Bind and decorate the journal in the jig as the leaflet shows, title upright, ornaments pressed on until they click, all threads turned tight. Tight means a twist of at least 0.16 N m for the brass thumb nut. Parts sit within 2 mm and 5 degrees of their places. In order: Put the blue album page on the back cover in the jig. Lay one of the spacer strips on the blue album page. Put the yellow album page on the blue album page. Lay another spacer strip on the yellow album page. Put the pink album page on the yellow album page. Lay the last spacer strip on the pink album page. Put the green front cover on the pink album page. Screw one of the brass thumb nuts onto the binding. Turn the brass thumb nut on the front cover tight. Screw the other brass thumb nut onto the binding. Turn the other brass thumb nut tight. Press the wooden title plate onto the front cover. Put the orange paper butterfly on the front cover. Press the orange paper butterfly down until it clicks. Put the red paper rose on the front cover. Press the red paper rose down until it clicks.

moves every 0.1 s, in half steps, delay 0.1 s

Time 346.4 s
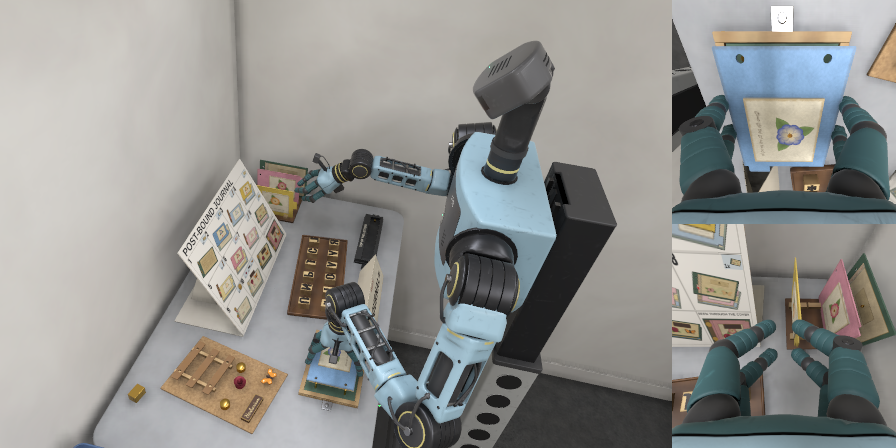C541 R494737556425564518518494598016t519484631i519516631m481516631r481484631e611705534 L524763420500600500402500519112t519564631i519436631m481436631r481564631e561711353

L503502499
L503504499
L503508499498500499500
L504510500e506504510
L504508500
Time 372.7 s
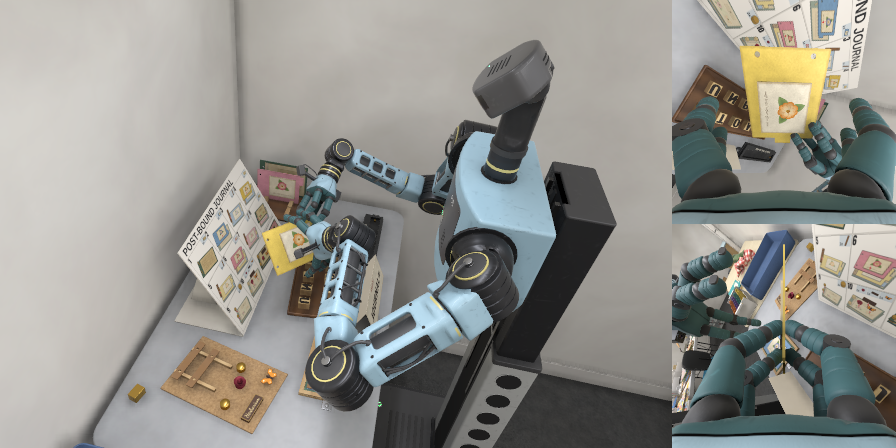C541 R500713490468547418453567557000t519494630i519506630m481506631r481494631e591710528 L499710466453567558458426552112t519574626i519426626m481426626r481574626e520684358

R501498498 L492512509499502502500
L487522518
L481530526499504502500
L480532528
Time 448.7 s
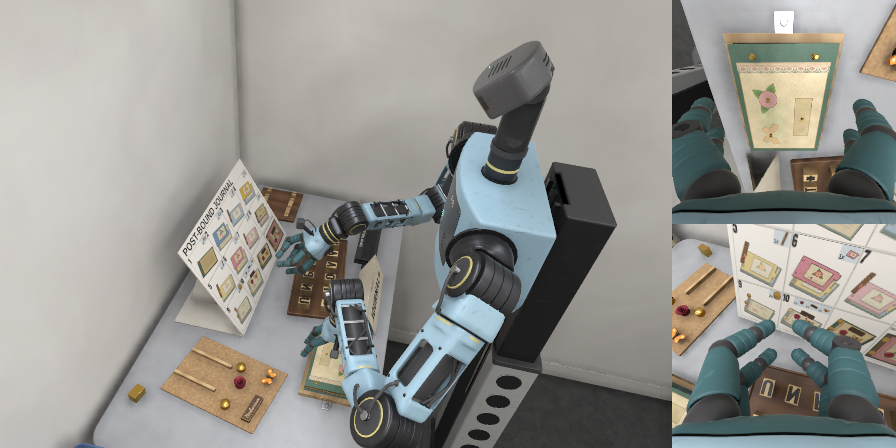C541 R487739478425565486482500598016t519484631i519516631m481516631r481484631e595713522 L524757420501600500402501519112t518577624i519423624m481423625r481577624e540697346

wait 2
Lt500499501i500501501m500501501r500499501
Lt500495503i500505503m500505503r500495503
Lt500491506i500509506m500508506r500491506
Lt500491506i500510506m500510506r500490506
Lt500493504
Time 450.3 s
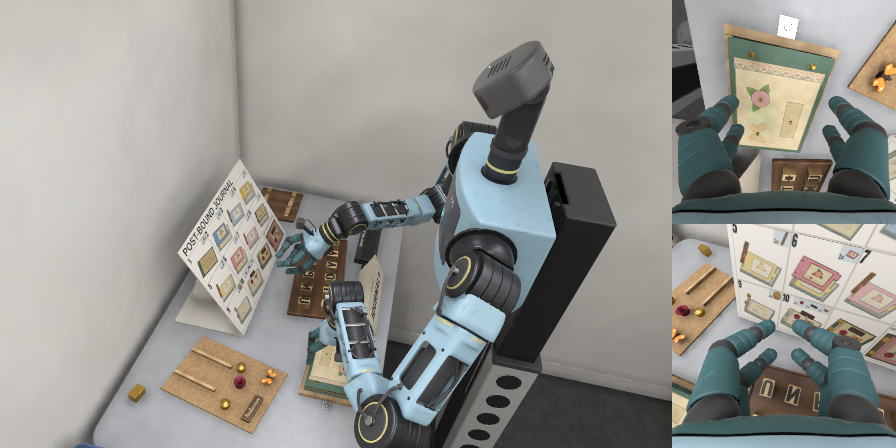C541 R487739478425565486482500598016t519484631i519516631m481516631r481484631e595713522 L521757419495600503400496494091t518554632i519446631m481445631r481553631e543697343

L455500474518394517500t500490500i500512500m500511500r500488500
L453500473522392515500t500490500i500512500m500511500r500488500
L453500473524390511500t500489500i500512500m500511500r500488500e542512487
L453500473527390509500t500489500i500512500m500511500r500488500
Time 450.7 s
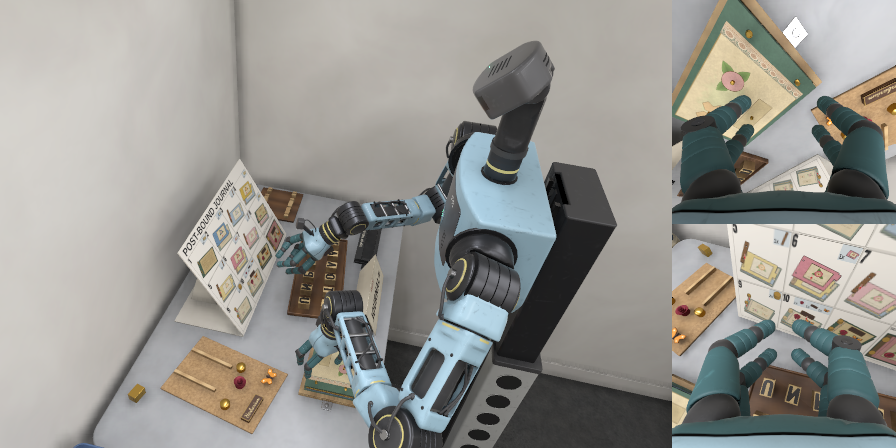C541 R487739478425565486482500598016t519484631i519516631m481516631r481484631e595713522 L513757415483598507423491437065t518541632i519460631m481458632r481540631e549697339

L453500473529388505500t500488500i500512500m500511500r500489500
R502498501 L451500472529388502500t500494500i500505500m500511500r500495500
L450500474531388499500t500495500i500505500m500505500r500495500
L450500474532388497500t500498499i500502499m500502499r500498499
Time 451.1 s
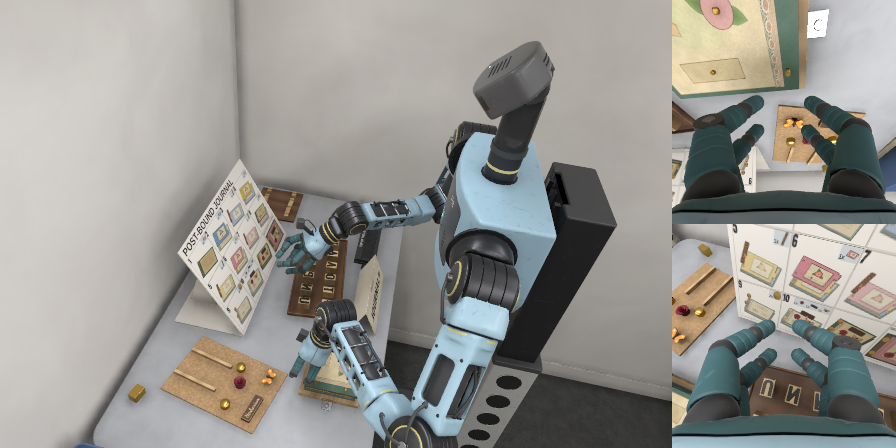C541 R487739478425565486482500598016t519484631i519516631m481516631r481484631e595713522 L504757410474596509480503402039t518528632i519472631m481470632r481528631e555699338

L450500474531388494500t500494498i500508498m500506498r500492498
L450498474530388492500t500499500i500502500m500503500r500499500
L449498473528390488500m500502500
L449500473526390487500i500498501r500502501
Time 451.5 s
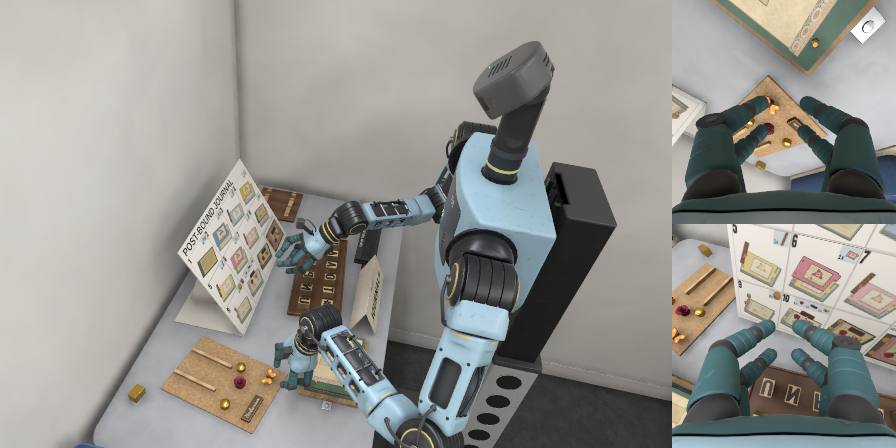C541 R487739478425565486482500598016t519484631i519516631m481516631r481484631e595713522 L495757405472596508545521413030t518523630i519477630m481475631r481523630e560704342

L450500474525388484500
L449500476523388483500
L449498476520390481500
L449498476515390481500
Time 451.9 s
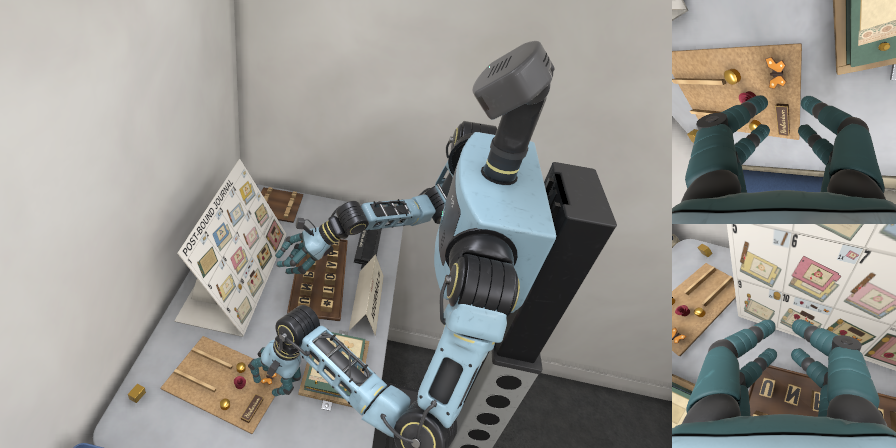C541 R487739478425565486482500598016t519484631i519516631m481516631r481484631e595713522 L486757400477597506590524464034t518525631i519475631m481475631r481525631e560709352

L449498476512390479500
L451498477507390479500
L451498477503392479500
L453498478498394478500
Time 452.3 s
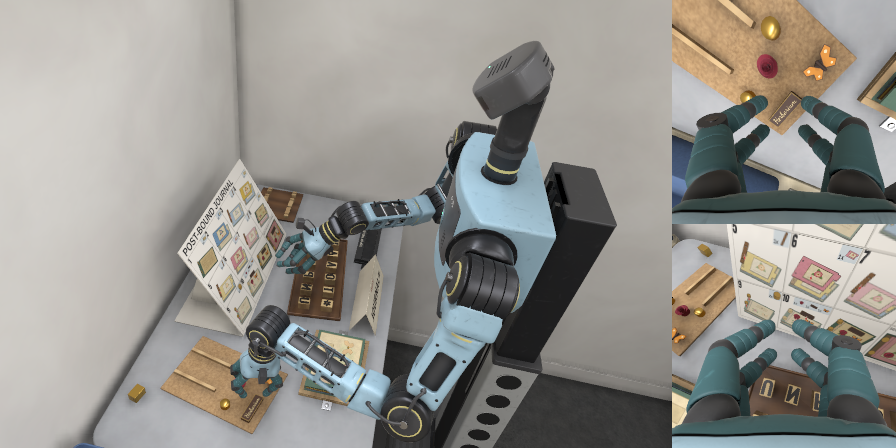C541 R487739478425565486482500598016t519484631i519516631m481516631r481484631e595713522 L477757396487599503595511530034t518525631i519475631m481475631r481525631e554712364

L455502479495400476500
L458506481494408478500
L468516484494426483500
L476522489494448490500
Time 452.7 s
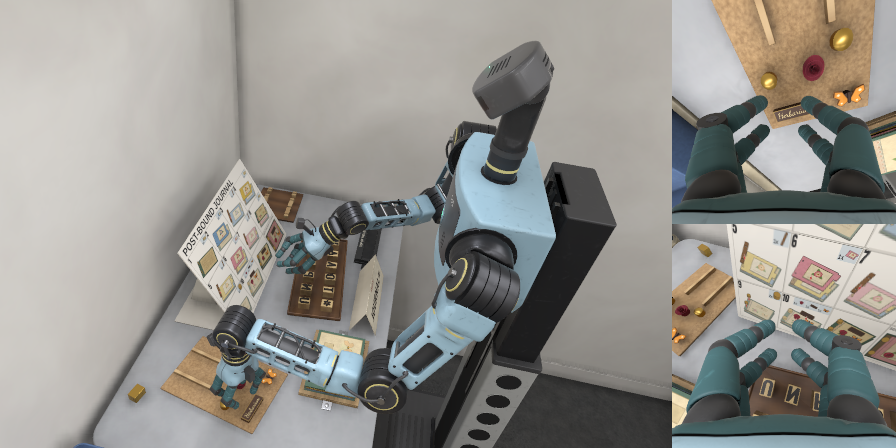C541 R487739478425565486482500598016t519484631i519516631m481516631r481484631e595713522 L469758392502600498561500580034t518525631i519475631m481475631r481525631e542709375

L488526493496470495500
L494522494
L499514497
hold
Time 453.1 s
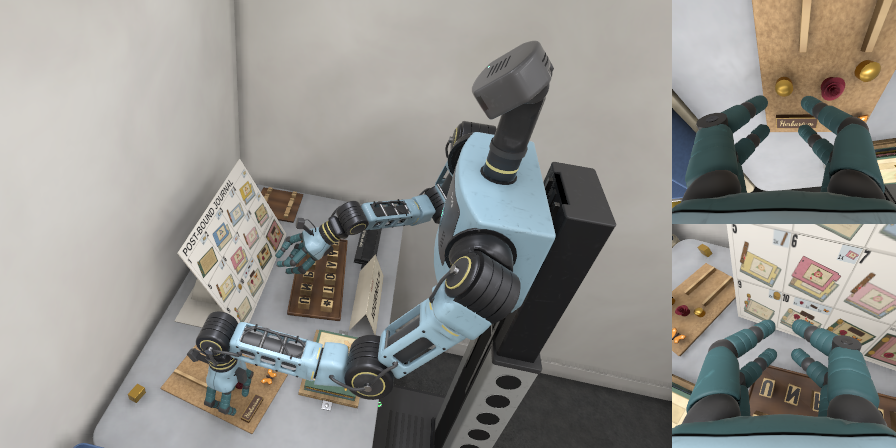C541 R487739478425565486482500598016t519484631i519516631m481516631r481484631e595713522 L466763391509600497539499592034t518525631i519475631m481475631r481525631e537706379

hold
hold
L502504501
L501512503
L501522503
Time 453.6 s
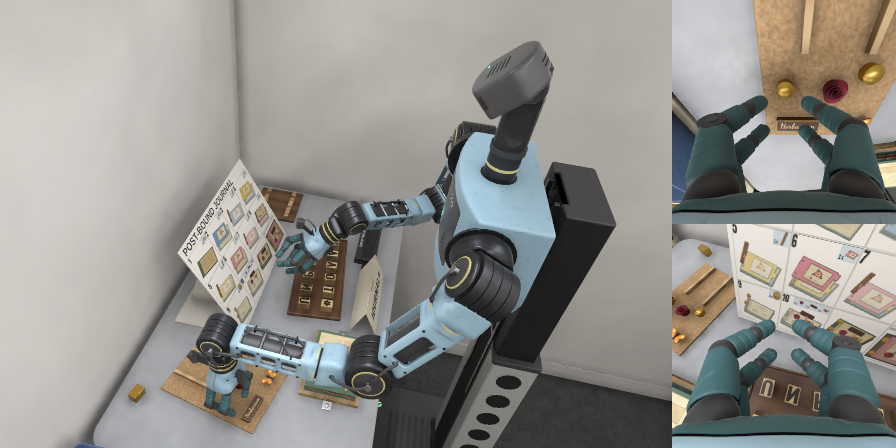C541 R487739478425565486482500598016t519484631i519516631m481516631r481484631e595713522 L466764390508600497539500592034t518525631i519475631m481475631r481525631e537706379

L501528503
L501530503
L502528501
L502522501
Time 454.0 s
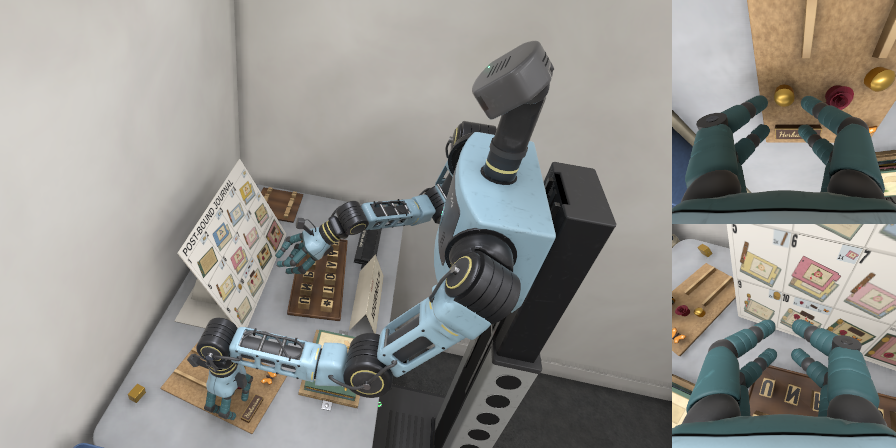C541 R487739478425565486482500598016t519484631i519516631m481516631r481484631e595713522 L465768391508600497539500592034t518525631i519475631m481475631r481525631e536706380

L503516499
hold
L503506499499498502500
hold
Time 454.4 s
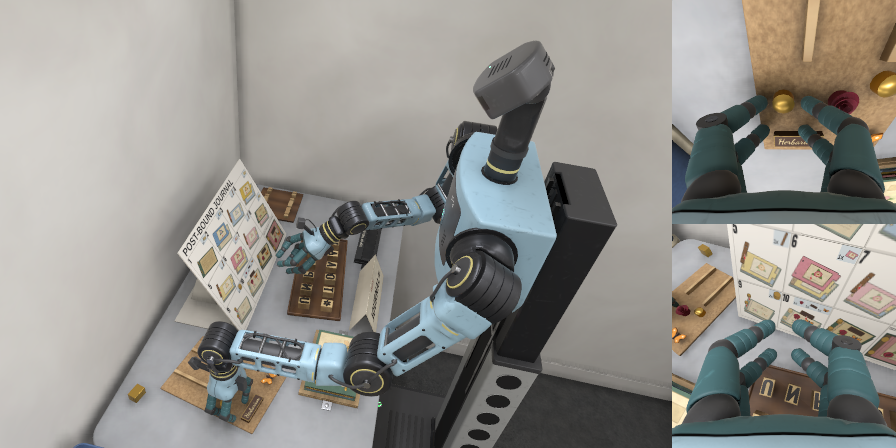C541 R488739478425565486482500598016t519484631i519516631m481516631r481484631e595713522 L465771391507600497540500592034t518525631i519475631m481475631r481525631e536706380

hold
Lt501500500
Lt501494500i500506500m500506500r500494500
L501502498t500497499i500505499m500504499r500495499
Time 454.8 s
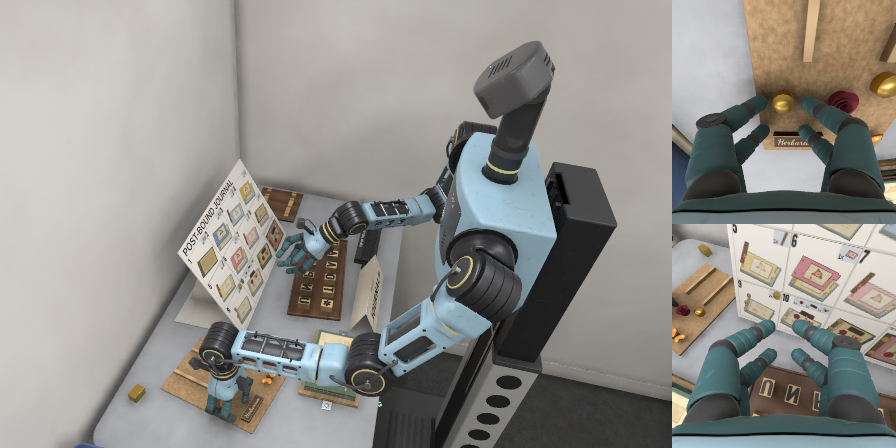C541 R488739478425565486482500598016t519484631i519516631m481516631r481484631e595713522 L465771391507600497539500592034t518525631i519475631m481475631r481525631e537706380

L501498498t500490497i500515496m500513496r500486496
L501496498t500484495i500523492m500521492r500478492
Lt500484495i500523491m500522491r500478491
Lt500488497i500516494m500513495r500487495
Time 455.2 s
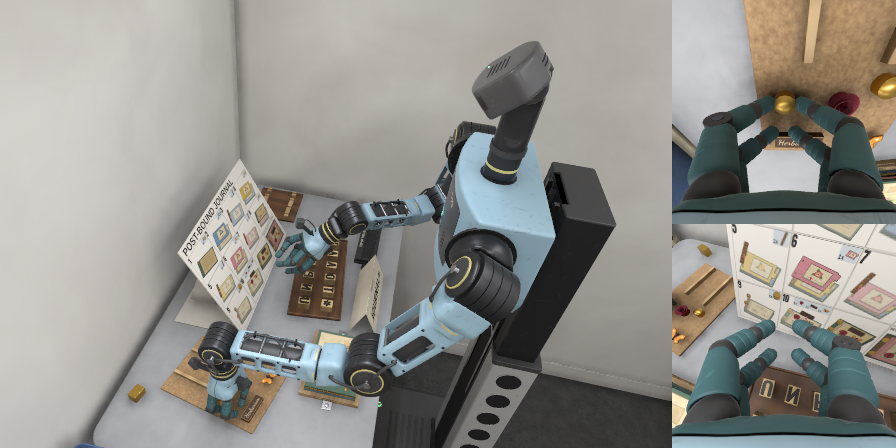C541 R487739478425565486482500598016t519484631i519516631m481516631r481484631e595713522 L465771391507600497539500592017t518518629i519484629m481491627r481509627e536706380

Lt500493499i500509497m500499501r500501501
Lt500495499i500507498m500497502r500504502
Lm500497502
Lr500502501
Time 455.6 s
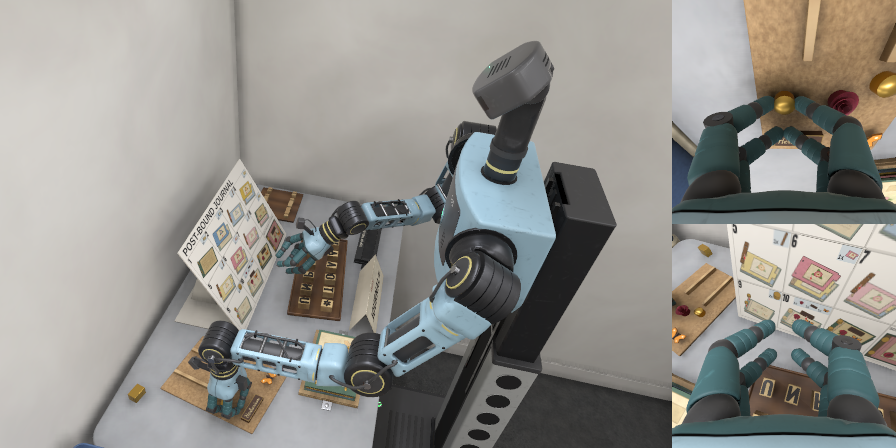C541 R487739478425565486482500598016t519484631i519516631m481516631r481484631e595713522 L465770391507600496539500592018t518518630i519483630m481492627r481508627e537706380

hold
hold
Le495496493
Le491492476
Le487488463
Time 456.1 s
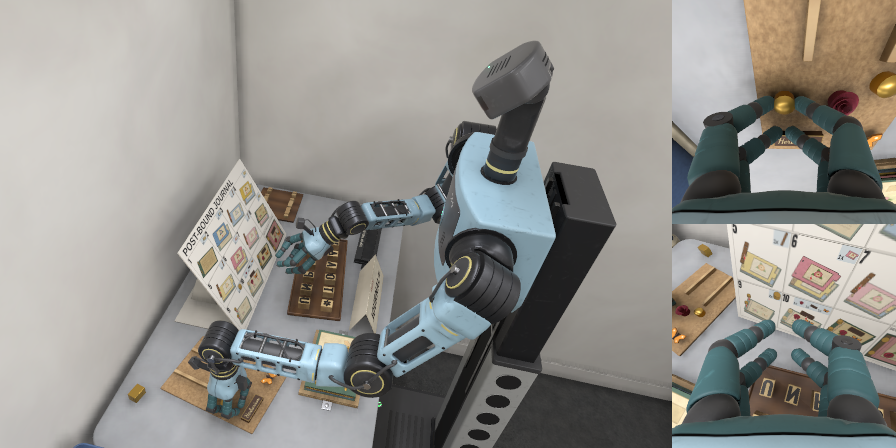C541 R487739478425565486482500598016t519484631i519516631m481516631r481484631e595713522 L465770391507600496539501592018t518517630i519483630m481491628r481509628e537706380

Le485486454
Le484484459
Lt500492498i500512496m500504499r500496499
Lt500491496i500515494m500506497r500494497
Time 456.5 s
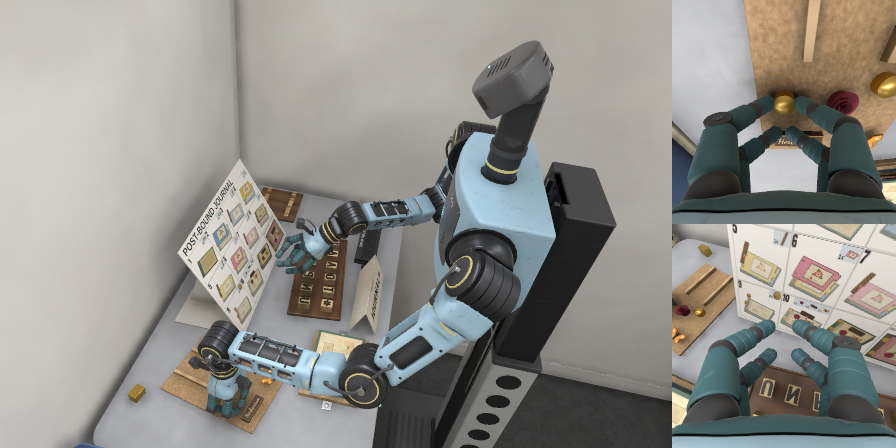C541 R487739478425565486482500598016t519484631i519516631m481516631r481484631e595713522 L465770391507600496539501592018t518517630i519483630m481491628r481509628e535704373

Lt500495498i500508497m500499500r500501500
Lm500498501r500502501
hold
hold
R503496499 L503496499
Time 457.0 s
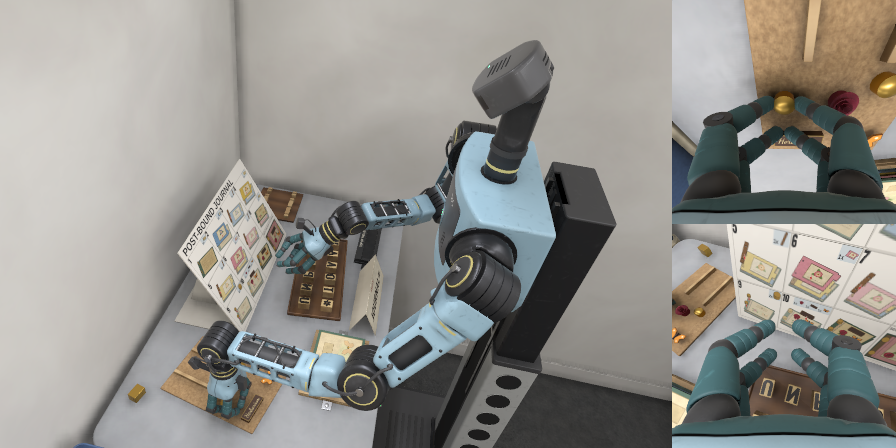C541 R487739478425565486482500598016t519484631i519516631m481516631r481484631e595713522 L465770391507600496539500592018t518517630i519483630m481491628r481509628e534703371

R503482499e496484502 L503482499e497484501
R502464501e496466502 L503464499e496464500
R502448501e496450502 L502446501e496448500
R502440501e496446502 L502438501e497444501
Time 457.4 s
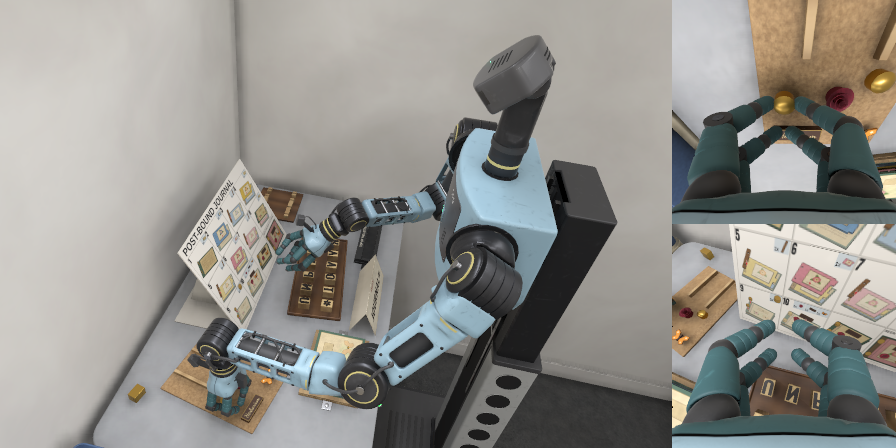C541 R487735478425565486482500598016t519484631i519516631m481516631r481484631e595711522 L465767391507600496539500592018t518517630i519483630m481491628r481509628e534701371

R503438499e496446500 L502438501e497446501
R503446499e497448501 L503446499e496446502
R503462499e500454500 L503462499e495452504
hold
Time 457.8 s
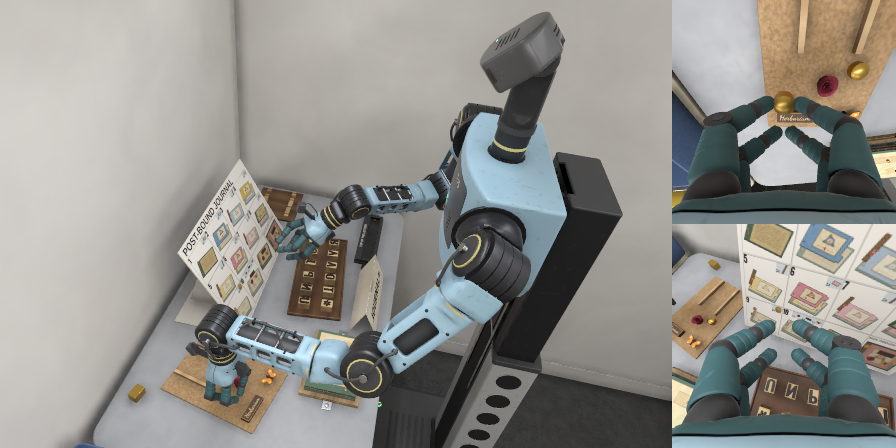C541 R487725478425565486482500598016t519484631i519516631m481516631r481484631e595701522 L465756391507600496539500592018t518517630i519483630m481491628r481509628e534692371

hold
hold
hold
hold
L512486502500496500500
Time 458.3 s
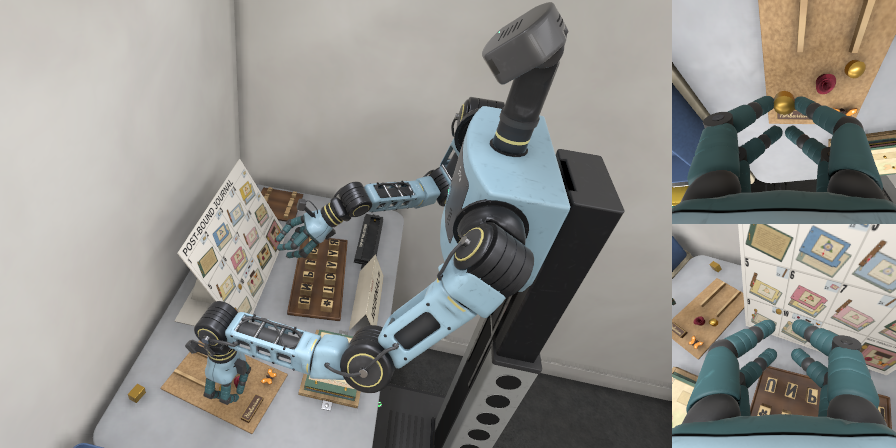C541 R487724478425565486482500598016t519484631i519516631m481516631r481484631e595698522 L465755391507600496539500592018t518517630i519483630m481491628r481509628e534688371

L527472506500488500500
L550450513502476501500
L572432518502466501500t500494498i500511496m500503498r500497498
L597424523500454500500t500492498i500514495m500505498r500495498
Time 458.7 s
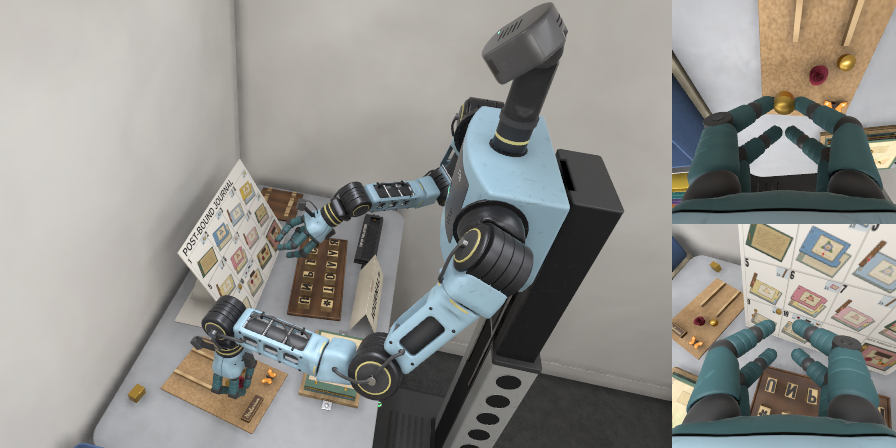C541 R487724478425565486482500598016t519484631i519516631m481516631r481484631e595698522 L471750393507600498531500595018t518517630i519483630m481491628r481509628e538691369

L615424529500444500500t500491497i500516494m500507497r500493497
L631438533500436500500t500489496i500518492m500507496r500492496
L639456535500432500500t500487495i500520491m500509495r500491495
L644480538499430497500i500521491m500509495r500491495
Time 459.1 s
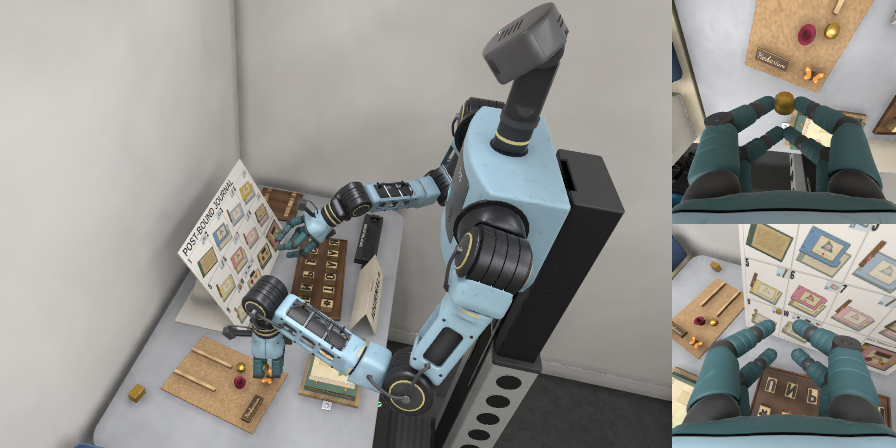C541 R488724478425565486482500598016t519484631i519516631m481516631r481484631e595698522 L490738398505600500498500600017t518517630i519484630m481494626r481506627e553698367

L646502539500430496500t500485494i500522490m500511495r500489495e629522528
L644526538500430496500e639508526
L639546535500432496500e643496524
L626566533500438496500
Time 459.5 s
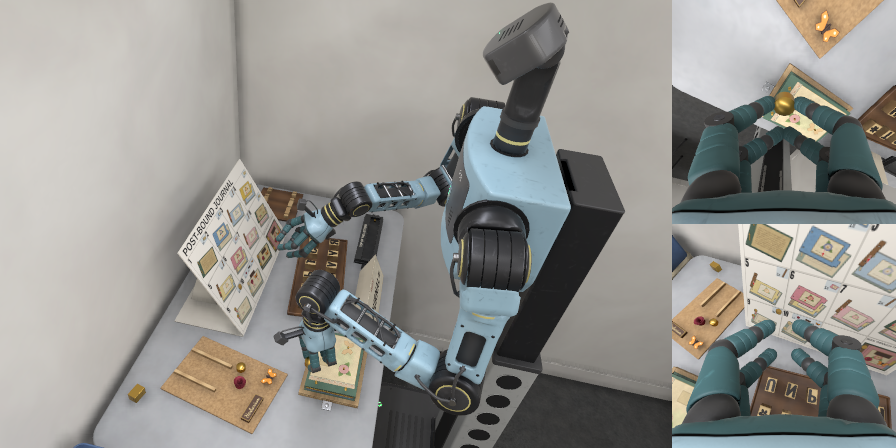C541 R488724478425565486482500598016t519484631i519516631m481516631r481484631e595698522 L515739404506600503458500591016t518517630i519484630m481494627r481506627e576702371

L610578528501446498500e627474536
R500500500 L587580524501458498500e608468552
R500500500 L565572516501470498500e584470562
L539554508500482500500e550478549
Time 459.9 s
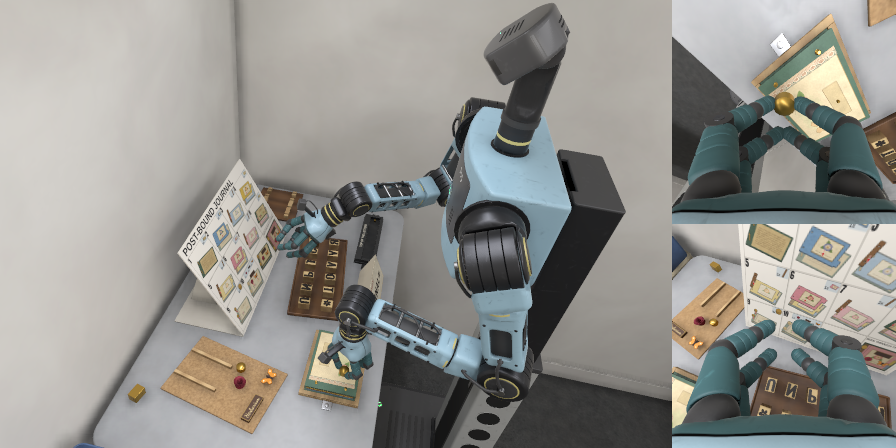C541 R488724478425565486482500598016t519484631i519516631m481516631r481484631e595698522 L533752409506600505432500573016t518517630i519484630m481494627r481506627e599698377

L520534505
L509516500
L503506499500500500500t500488496i500519492m500507496r500493496
Lt500492498i500512496m500501500r500499500
